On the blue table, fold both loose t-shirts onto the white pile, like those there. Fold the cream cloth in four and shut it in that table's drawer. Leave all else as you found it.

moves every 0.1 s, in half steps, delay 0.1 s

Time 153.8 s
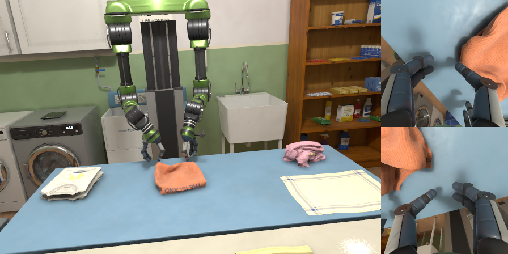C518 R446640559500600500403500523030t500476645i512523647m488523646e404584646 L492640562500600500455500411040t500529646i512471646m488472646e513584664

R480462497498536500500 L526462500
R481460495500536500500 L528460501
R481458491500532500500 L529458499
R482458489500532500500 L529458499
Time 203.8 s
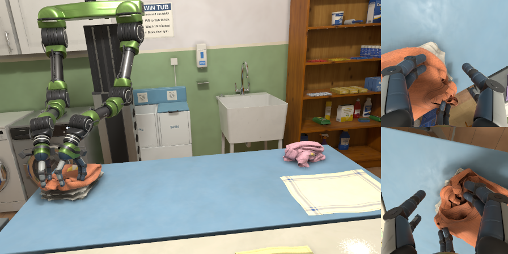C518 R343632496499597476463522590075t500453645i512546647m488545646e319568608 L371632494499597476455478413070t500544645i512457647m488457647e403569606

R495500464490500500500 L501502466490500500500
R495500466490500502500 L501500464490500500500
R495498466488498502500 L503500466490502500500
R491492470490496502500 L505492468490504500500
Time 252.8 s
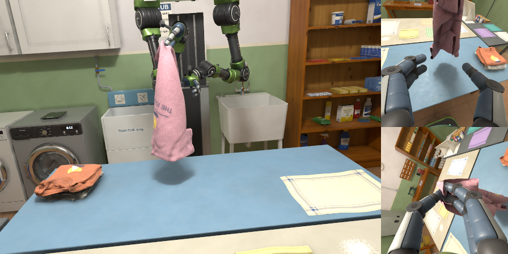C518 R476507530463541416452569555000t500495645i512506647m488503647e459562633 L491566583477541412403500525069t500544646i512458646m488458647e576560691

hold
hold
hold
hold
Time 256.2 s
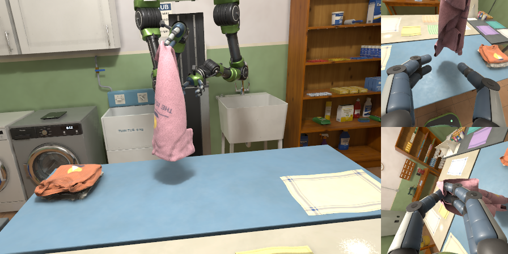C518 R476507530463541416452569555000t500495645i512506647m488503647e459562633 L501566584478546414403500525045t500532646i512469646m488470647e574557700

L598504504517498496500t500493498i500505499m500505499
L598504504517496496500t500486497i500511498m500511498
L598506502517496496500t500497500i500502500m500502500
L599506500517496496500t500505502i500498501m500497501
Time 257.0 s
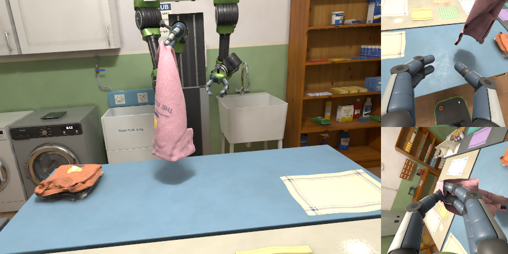C518 R476507530463541416452569555000t500495645i512506647m488503647e459562633 L533569583482562424402500522039t500529646i512473646m488472647e547559703

L598510481525484512500
L597512475527482515500
L595514469527480515500
L594514463527480515500
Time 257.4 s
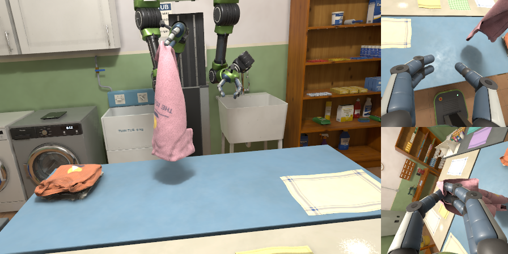C518 R476507530463541416452569555000t500495645i512506647m488503647e459562633 L549571580484571432401490513040t500529645i512473646m488472647e543563688

L591514457527482515500
L587514452527482515500
L585516448525482514500
L582516444525482514500
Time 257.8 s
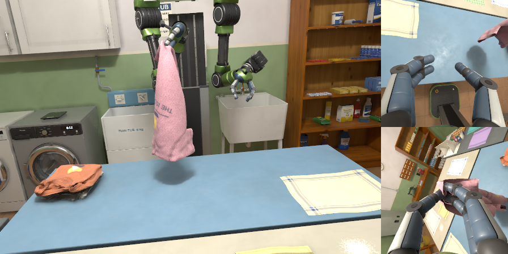C518 R476507530463541416452569555000t500495645i512506647m488503647e459562633 L563574573483579441402480501040t500529645i512473646m488472647e549566672

L580516439523482514500
L576516439523484512500
L566514446519486510500
L555512453517488510500
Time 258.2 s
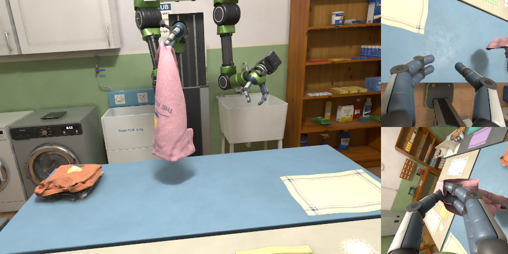C518 R476507530463541416452569555000t500495645i512506647m488503647e459562633 L576577564482585450404473489040t500529645i512473646m488472647e559566658

L542508464513490507500
L529506475510492505500
L515502485
hold
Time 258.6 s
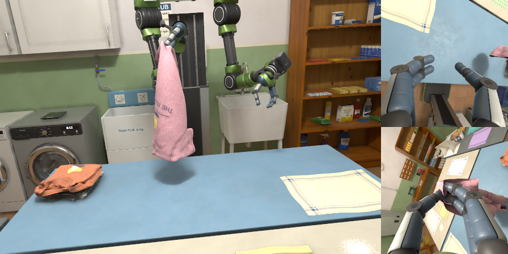C518 R477507530463541416452569555000t500495645i512506647m488503647e459562633 L583579558480588456406470482040t500529645i512473646m488472647e564565652

hold
hold
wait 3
L498500502
hold
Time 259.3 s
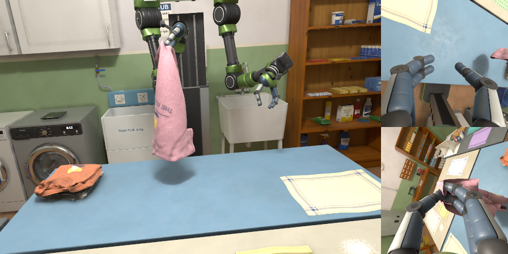C518 R476507530463541416452569555000t500495645i512506647m488503647e459562633 L584579557481588456406470482040t500529645i512473646m488472647e564565651

hold
B496500500
B484500500
B468500500
L497492514 B455500499
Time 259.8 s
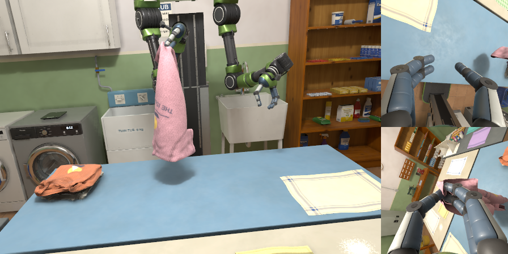C518 R476508534463541417452568555000t500495645i512506647m488503647e458562640 L583581561481588457406470481040t500529645i512473646m488472647e563565658

B449500499
B450500500
B459500500
B474500500
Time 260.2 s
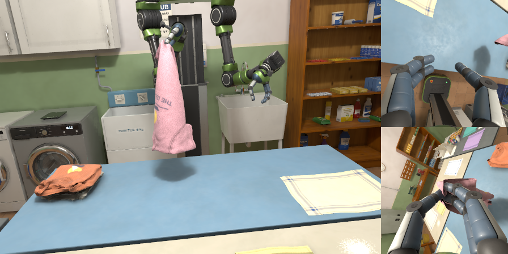C518 R474505561463540416452569554000t500495645i512506647m488503647e457562661 L581578587481587455406470482040t500529645i512473646m488472647e562565679

hold
hold
hold
hold
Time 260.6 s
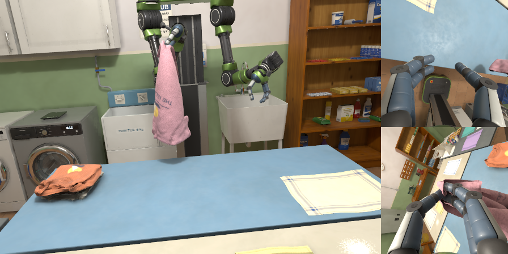C518 R474508558463541417452568555000t500495645i512506647m488503647e456562662 L581580585481588457406470482040t500529645i512473646m488472647e562565680

hold
hold
hold
hold
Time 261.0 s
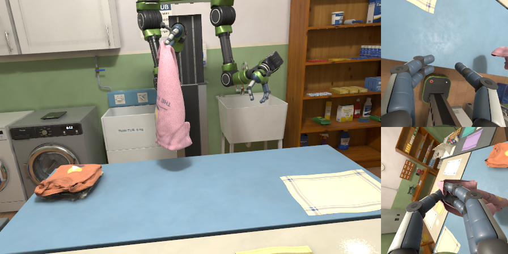C518 R474506561463540416452569554000t500495645i512506647m488503647e456562663 L581579587481588456406470482040t500529645i512473646m488472647e561565681

hold
hold
hold
hold
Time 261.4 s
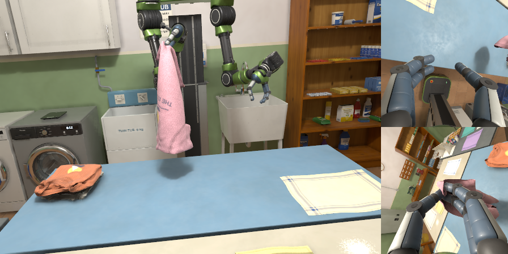C518 R474507558463541417452568555000t500495645i512506647m488503647e456562663 L581580585481588456406470482040t500529645i512473646m488472647e562565680

hold
hold
hold
hold
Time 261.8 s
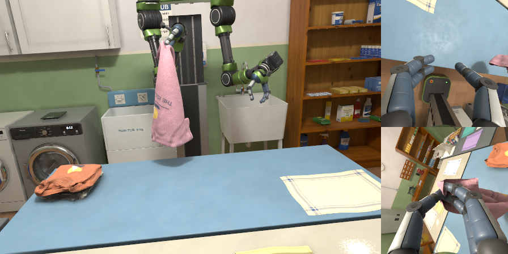C518 R474507560463540416452569555000t500495645i512506647m488503647e456562663 L581579587481588456406470482040t500529645i512473646m488472647e561565681

R498500498
hold
hold
R499500506500498500500
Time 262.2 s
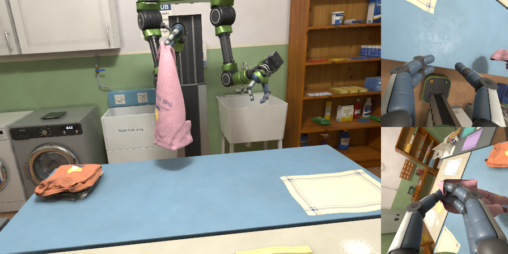C518 R474507559463541417452569555000t500495645i512506647m488503647e456562663 L581579586481588456406470482040t500529645i512473646m488472647e562565681

R503504508502494500500
R509510509504490498500
R515514511506484499500
R517518512508480499500
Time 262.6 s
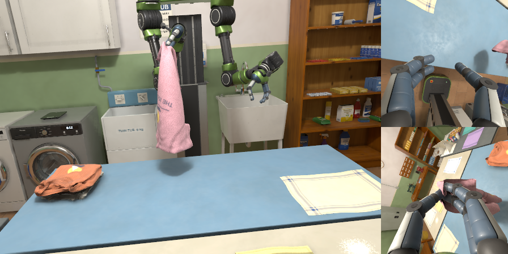C518 R476508560467542416450568554000t500494645i512506647m488503647e456563664 L581579586481588456406470482040t500529645i512473646m488472647e562565681

R519518514510478499500
R519520514510478499500 L498498502
R521518516510478499500
R523520514510478499500
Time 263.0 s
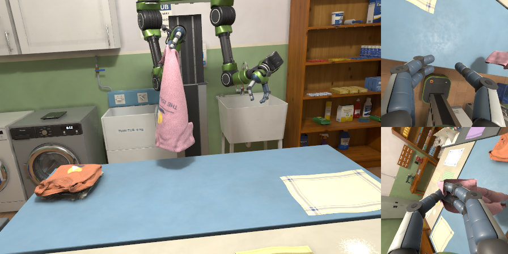C518 R479512562477547415444565551000t500494645i512506647m488503647e454563666 L581579586481588456406470482040t500529645i512473646m488472647e562565681

R523520514510478499500
R521520514508478499500
R521518514508478499500
R521518514508478499500
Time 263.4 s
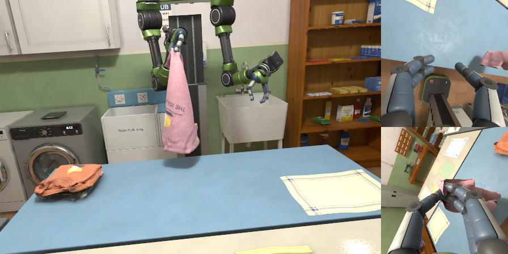C518 R483515564488551415438563547000t500494645i512506647m488503647e452564667 L581579586481588456406470482040t500529645i512473646m488472647e562565680

R521518514510478499500
R521520514510478499500
R521520514510478499500
R521520514510478499500
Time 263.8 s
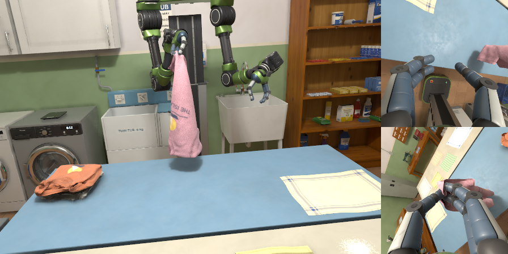C518 R487519565498556417433561543000t500494645i512506647m488503647e451564668 L581579586481588456406470482040t500529645i512473646m488472647e562565680

R521520514510476499500
R521520512510476499500
R521520512510478499500
R521518512510478499500
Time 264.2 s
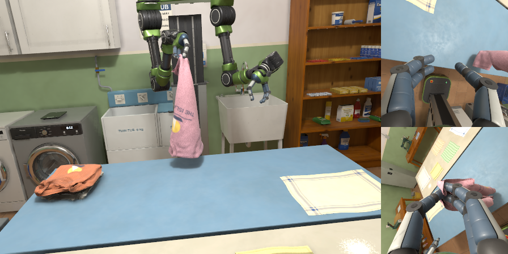C518 R491522567508561421428558537000t500494645i512506647m488503647e450564669 L581579586481588456406470482040t500529645i512473646m488472647e562565680

R523518514508478499500
R519516512508480499500
R517516512508482499500
R513510509506486499500
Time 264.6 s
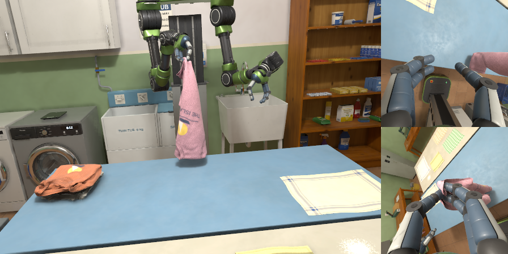C518 R495525569517564425424557532000t500494645i512506647m488503647e449564668 L581579586481588456406470482040t500529645i512473646m488472647e562565680

R509508509504488498500
R505504507
hold
hold
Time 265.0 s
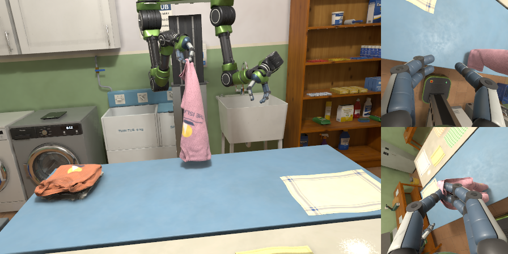C518 R497527570521565427423557529000t500494645i512506647m488503647e449564668 L581579586481588456406470482040t500529645i512473646m488472647e562565680

hold
hold
hold
hold
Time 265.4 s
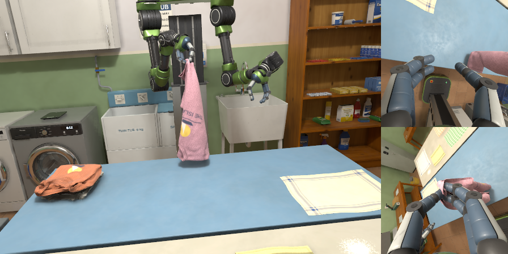C518 R497527570521566428423557529000t500494645i512506647m488503647e449564668 L581579586481588456406470482040t500529645i512473646m488472647e562565680

R496498504
hold
hold
hold
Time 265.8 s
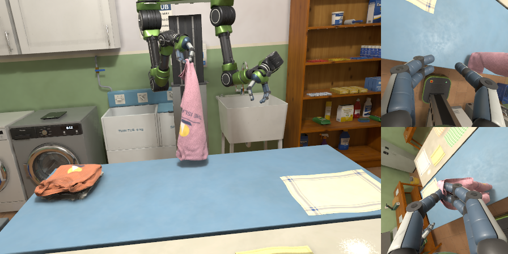C518 R496527570521566428423557529000t500494645i512506647m488503647e449564668 L581579586481588456406470482040t500529645i512473646m488472647e562565680

hold
hold
hold
hold
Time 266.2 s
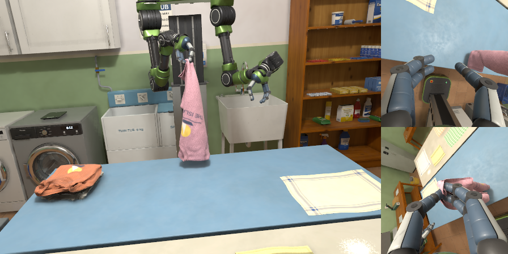C518 R496527570521566428423557529000t500494645i512506647m488503647e449564669 L581579586481588456406470482040t500529645i512473646m488472647e562565680

hold
hold
hold
hold
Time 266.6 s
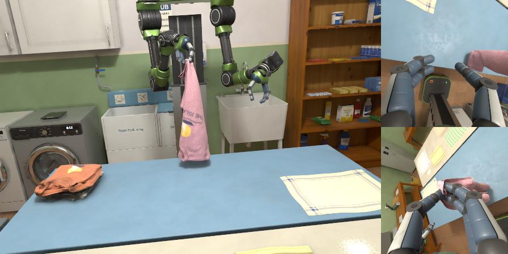C518 R496527570521566428423557529000t500494645i512506647m488503647e449564669 L581579586481588456406470482040t500529645i512473646m488472647e562565680

hold
hold
hold
hold
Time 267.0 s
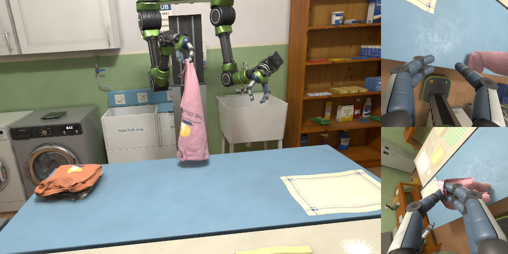C518 R496527570521566428423557529000t500494645i512506647m488503647e449564669 L581579586481588456406470482040t500529645i512473646m488472647e562565680

hold
hold
hold
hold
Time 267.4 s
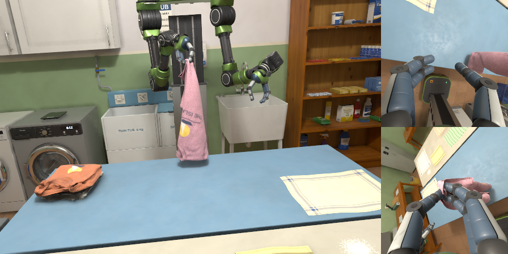C518 R496527570521565428423557529000t500494645i512506647m488503647e449564669 L581579586481588456406470482040t500529645i512473646m488472647e562565680

hold
hold
hold
hold
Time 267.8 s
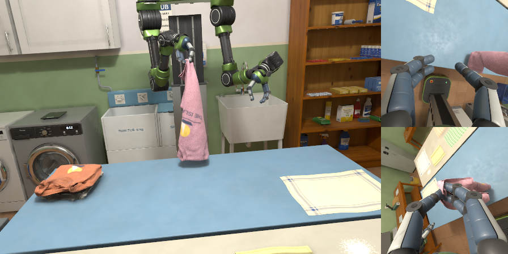C518 R496527570521566428423557529000t500494645i512506647m488503647e449564669 L581579586481588456406470482040t500529645i512473646m488472647e562565680

hold
hold
hold
hold
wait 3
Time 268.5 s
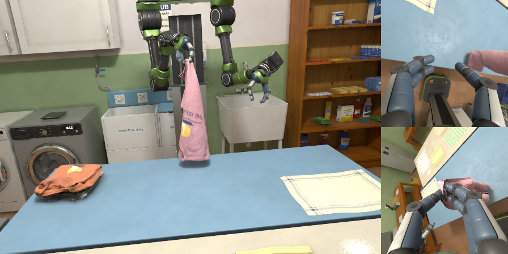C518 R496527570521566428423557529000t500494645i512506647m488503647e449564669 L581579586481588456406470482040t500529645i512473646m488472647e562565680

hold
hold
hold
hold
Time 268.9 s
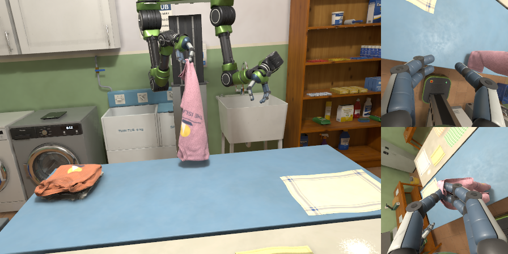C518 R496527570521566428423557529000t500494645i512506647m488503647e449564669 L581579586481588456406470482040t500529645i512473646m488472647e562565680

hold
hold
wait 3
L487496505496504500500t500498500i500501500m500502500
L477494506490508501500t500494499i500504499m500504499
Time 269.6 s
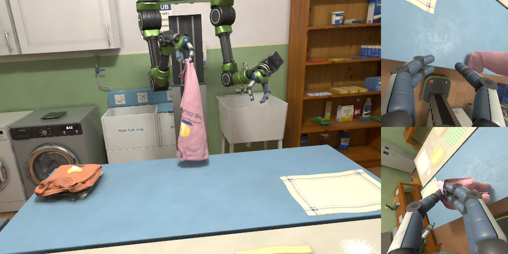C518 R496527570521566428423557529000t500494645i512506647m488503647e449564669 L581579586480588456406470482039t500529645i512473646m488472647e561565681

L459490510484516500500t500499500i500501500m500501500
L447488513478520500500
L438486514476524502500i500498501
L434486514474526502500
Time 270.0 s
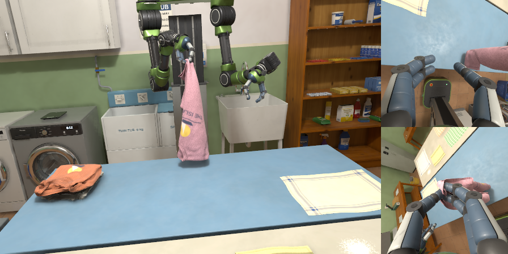C518 R496527570521566428423557529000t500494645i512506647m488503647e449564669 L574578587476583449405469494037t500528645i512474646m488474646e558566685

L432484514474526502500i500499500m500499500
L432484514472526501500
L434486514472526501500
L434486514472526501500
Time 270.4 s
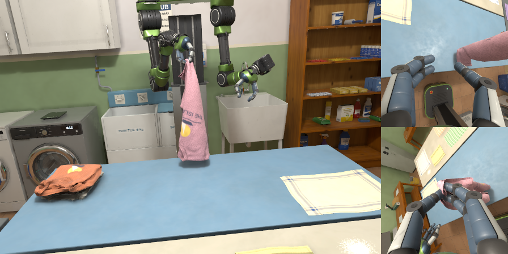C518 R496527570521566428423557529000t500494645i512506647m488503647e449564668 L563575589467574441406469513038t500528645i512473647m488473646e555566689

L434486516474528502500
L434484514474528502500
L434486514474526502500
L432486514472526503500
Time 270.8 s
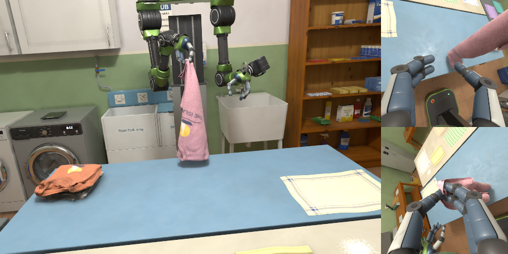C518 R496527570521565427423557529000t500494645i512506647m488503647e449564668 L552573591458565437409472531038t500528645i512473646m488473646e552567693

L434486514472526503500
L434486514472528503500
L434486514474526502500
L434486514474526502500
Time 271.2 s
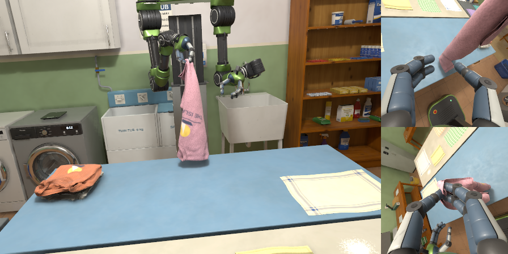C518 R496527570521565427423557529000t500494645i512506647m488503647e449564668 L542571592448555434415477548038t500528645i512473646m488473646e551567697

L434486514474526502500
L434486514472528501500
L435486512472528501500
L435484512472526501500
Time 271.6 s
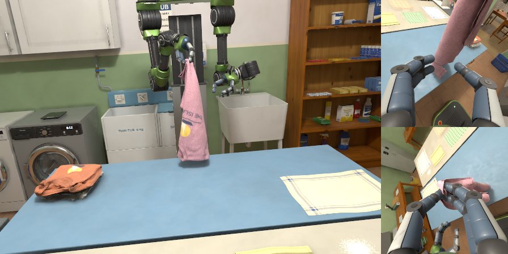C518 R496527570521565428423557529000t500494645i512506647m488503647e449564668 L531568594438544435424485563038t500528645i512473646m488473646e550566698

L435484512474526502500
L435486512474526502500
L443488511476524502500
L451488509480520502500
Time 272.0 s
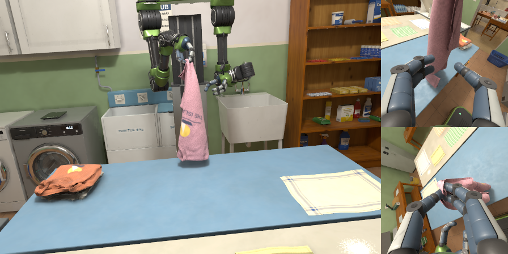C518 R496527570521565428423557529000t500494645i512506647m488503647e449564668 L520566596429535439433494574038t500528645i512473646m488473646e550566698

L463490509484516500500
L471494507488512501500
hold
hold
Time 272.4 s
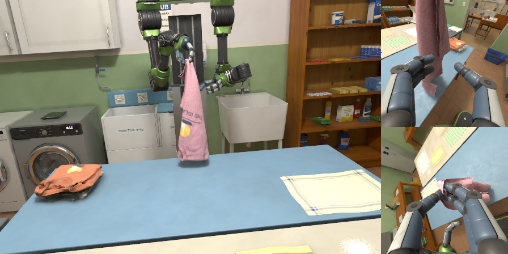C518 R496527570521565428423557529000t500494645i512506647m488503647e449564668 L515565597424530442439500579038t500528645i512473646m488473646e551566698

L496498504
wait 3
L498500498
L495502491
L492506483
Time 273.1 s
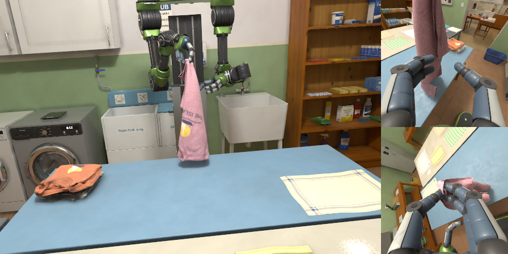C518 R496527570521565428423557529000t500494645i512506647m488503647e449564668 L515565596424529442439500580038t500528645i512473646m488473646e551567697

L488510479
L484510474
L482510474
L480508474
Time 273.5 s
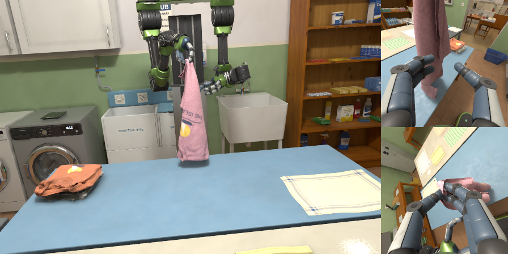C518 R496527570521566428423557529000t500494645i512506647m488503647e449564668 L513566593424529442439500580038t500528645i512473646m488473646e552567694

L478510476
L478508476
L476508478
L474506477
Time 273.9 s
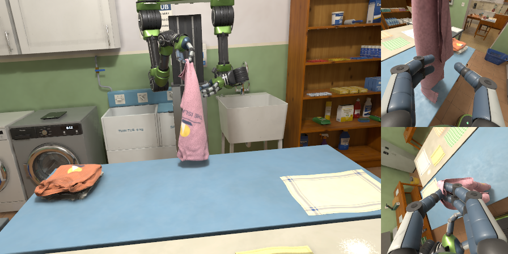C518 R496527570521565427423557529000t500494645i512506647m488503647e449564668 L509568588424529442440500580038t500528645i512473646m488473646e552566691

L472506479
L470504481
L469504483
L469504487
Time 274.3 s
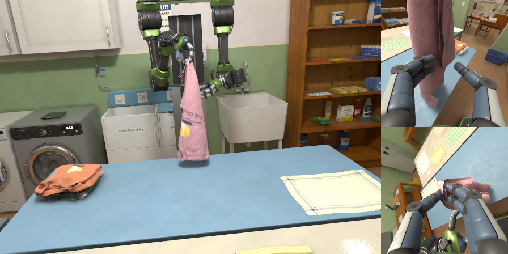C518 R496527570521566428423557529000t500494645i512506647m488503647e449564668 L505569584424529442439500580038t500528645i512473646m488473646e552566688

L469504487
L471502489
L475502492
L480500494
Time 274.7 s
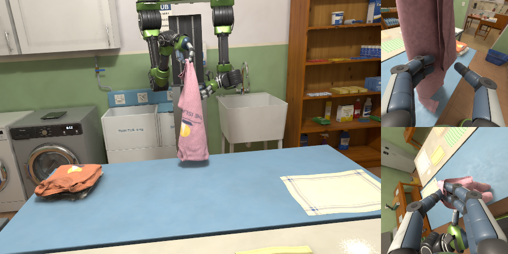C518 R496527570521565428423557529000t500494645i512506647m488503647e449564668 L500570582424529442439500580038t500528645i512473646m488473646e552566686

L486500499
hold
hold
L498498502
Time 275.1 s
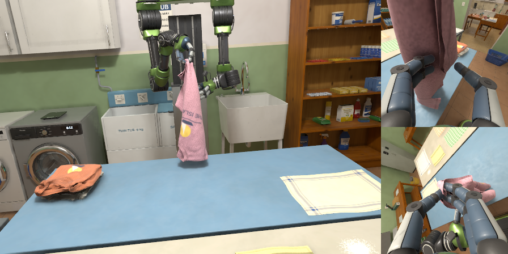C518 R496527570521566428423557529000t500494645i512506647m488503647e449564669 L498570581424529442439500580038t500528645i512473646m488473646e551566685

hold
hold
hold
hold
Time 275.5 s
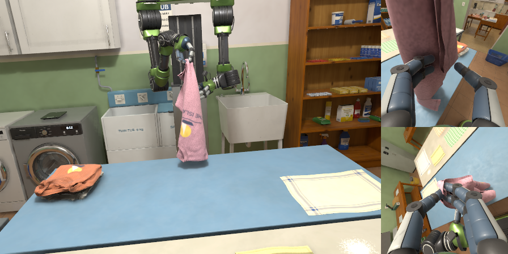C518 R496527570521565428423557529000t500494645i512506647m488503647e449564669 L498570581424529442439500580038t500528645i512473646m488473646e551566685

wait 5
Lt500499500i500501500m500501500
Lt500495500i500505500m500505500
hold
Lt500495500i500505500m500505500
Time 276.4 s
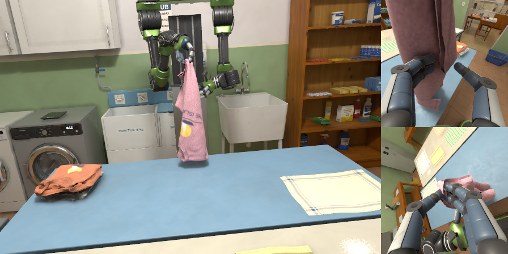C518 R496527570521565428423557529000t500494645i512506647m488503647e449564668 L498570581424529442439500580033t500525645i512475646m488475646e551566685

Lt500495500i500505500m500505500
Lt500495500i500505500m500505500
Lt500495500i500505500m500505500
Lt500495500i500505500m500505500
